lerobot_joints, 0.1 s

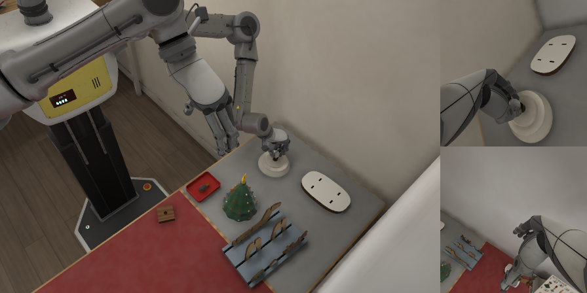R joints 114 29 -64 73 -103 95 -113, 611 105 650, 0 0 -100, 100 0 0, 104, tips 9 -10 133, 25 112 135, 7 113 135, -11 113 131. L joints 35 74 -83 103 26 -69 135, 515 544 78, 0 0 -100, -39 -92 0, 13, tips 16 -37 134, 24 -66 135, 6 -65 135, -11 -61 132. Torso joints 891. Base. Camera 928 -168 1111, -45 43 -78, 67 74 2
{"right_j1.pos": 113.5, "right_j2.pos": 29.1, "right_j3.pos": -64.4, "right_j4.pos": 73.3, "right_j5.pos": -103.3, "right_j6.pos": 95.1, "right_j7.pos": -113.0, "right_grip.pos": 100, "right_thumb_x.pos": 8.8, "right_thumb_y.pos": -10.0, "right_thumb_z.pos": 133.1, "right_index_x.pos": 24.9, "right_index_y.pos": 112.2, "right_index_z.pos": 134.9, "right_middle_x.pos": 6.5, "right_middle_y.pos": 112.7, "right_middle_z.pos": 135.4, "right_ring_x.pos": -11.4, "right_ring_y.pos": 113.1, "right_ring_z.pos": 131.4, "left_j1.pos": 35.4, "left_j2.pos": 74.3, "left_j3.pos": -83.1, "left_j4.pos": 103.5, "left_j5.pos": 26.0, "left_j6.pos": -69.1, "left_j7.pos": 134.9, "left_grip.pos": 12, "left_thumb_x.pos": 16.3, "left_thumb_y.pos": -36.8, "left_thumb_z.pos": 133.6, "left_index_x.pos": 24.2, "left_index_y.pos": -66.4, "left_index_z.pos": 135.0, "left_middle_x.pos": 5.7, "left_middle_y.pos": -65.1, "left_middle_z.pos": 134.8, "left_ring_x.pos": -11.0, "left_ring_y.pos": -61.3, "left_ring_z.pos": 131.8, "t1.pos": 890.5, "forward.pos": 0.0, "left.pos": 0.0, "turn_left.pos": 0.0}

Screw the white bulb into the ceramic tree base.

{"right_j1.pos": 113.5, "right_j2.pos": 29.1, "right_j3.pos": -64.4, "right_j4.pos": 73.3, "right_j5.pos": -103.3, "right_j6.pos": 95.1, "right_j7.pos": -113.0, "right_grip.pos": 100, "right_thumb_x.pos": 8.8, "right_thumb_y.pos": -9.9, "right_thumb_z.pos": 133.1, "right_index_x.pos": 24.9, "right_index_y.pos": 112.2, "right_index_z.pos": 134.9, "right_middle_x.pos": 6.5, "right_middle_y.pos": 112.7, "right_middle_z.pos": 135.4, "right_ring_x.pos": -11.4, "right_ring_y.pos": 113.1, "right_ring_z.pos": 131.4, "left_j1.pos": 35.6, "left_j2.pos": 74.7, "left_j3.pos": -83.6, "left_j4.pos": 103.5, "left_j5.pos": 25.4, "left_j6.pos": -68.2, "left_j7.pos": 134.4, "left_grip.pos": 0, "left_thumb_x.pos": 18.2, "left_thumb_y.pos": -61.9, "left_thumb_z.pos": 123.4, "left_index_x.pos": 22.6, "left_index_y.pos": -51.8, "left_index_z.pos": 129.8, "left_middle_x.pos": 5.7, "left_middle_y.pos": -57.7, "left_middle_z.pos": 131.3, "left_ring_x.pos": -11.1, "left_ring_y.pos": -61.3, "left_ring_z.pos": 131.8, "t1.pos": 890.7, "forward.pos": 0.1, "left.pos": 0.1, "turn_left.pos": 0.0}
